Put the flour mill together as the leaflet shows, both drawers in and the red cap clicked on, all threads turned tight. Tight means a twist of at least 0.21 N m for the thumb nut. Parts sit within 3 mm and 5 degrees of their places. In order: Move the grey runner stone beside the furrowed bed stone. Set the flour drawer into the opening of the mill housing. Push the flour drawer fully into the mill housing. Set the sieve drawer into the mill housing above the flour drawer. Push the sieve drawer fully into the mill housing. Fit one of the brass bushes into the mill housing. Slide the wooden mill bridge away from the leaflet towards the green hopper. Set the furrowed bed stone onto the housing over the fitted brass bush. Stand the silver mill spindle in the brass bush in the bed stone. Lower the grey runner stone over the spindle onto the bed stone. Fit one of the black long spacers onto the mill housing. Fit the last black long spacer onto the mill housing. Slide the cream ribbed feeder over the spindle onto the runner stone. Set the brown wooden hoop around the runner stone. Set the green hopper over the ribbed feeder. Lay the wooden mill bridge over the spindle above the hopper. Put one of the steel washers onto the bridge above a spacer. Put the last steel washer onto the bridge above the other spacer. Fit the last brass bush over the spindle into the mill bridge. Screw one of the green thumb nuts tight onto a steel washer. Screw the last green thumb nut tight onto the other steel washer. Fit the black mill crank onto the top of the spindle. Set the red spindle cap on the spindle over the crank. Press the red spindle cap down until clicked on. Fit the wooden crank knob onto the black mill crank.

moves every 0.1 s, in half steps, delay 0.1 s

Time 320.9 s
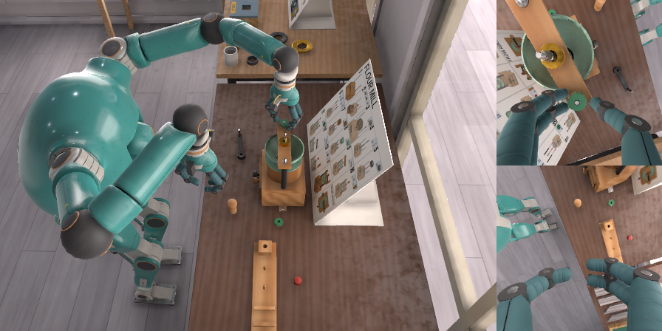C552 R462720408500600500594500467019t500481629i512517631m488517630e415678351 L516745487500600500415500553032t500525645i512476647m488476647e465697541

L499500498501454502500
L499500498501412502500
L499500498501392502500
L500500500500388500500
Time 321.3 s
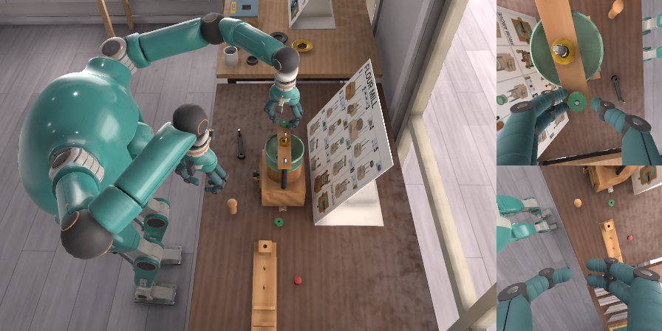C552 R462720408500600500594500467019t500481629i512517631m488517630e415678351 L516745487500600500402499522033t500525645i512475647m488475647e465697540

L502500499500388500500
L501500497501388502500
L501500497499388503500e496488497
L502500499501388502500
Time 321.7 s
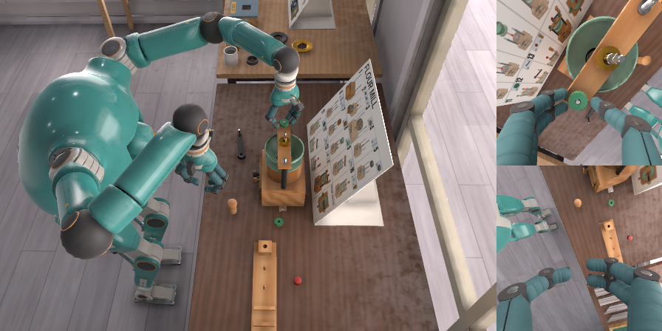C552 R462720408500600500594500467019t500481629i512517631m488517630e415678351 L516745486500600500418500442033t500525645i512475647m488475647e465696540

L500498500501390502500
L500502500500388500500
L503500501500388500500
L503500501501388502500
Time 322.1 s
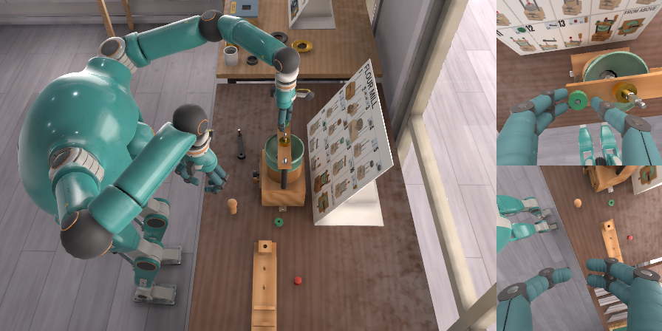C552 R462720408500600500594500467019t500481629i512517631m488517630e415677351 L516745486500600500489500401033t500525645i512475647m488475647e464694539

L502500499501390502500
L500500500501388502500
L501500502501388502500
L501500502501388502500e495486498
